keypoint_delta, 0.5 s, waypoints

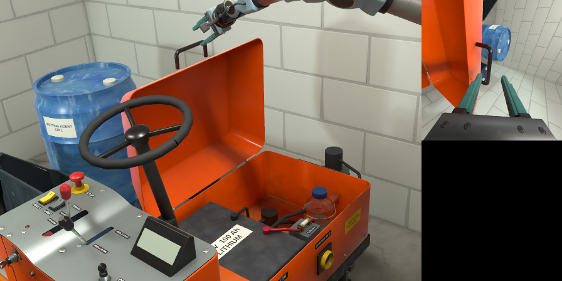R -74 441 1640, -52 51 68, -40 -85 34, 44. Camera 1060, -4 45 89, 100 9 0

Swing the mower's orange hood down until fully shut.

R457554560498494503504508498
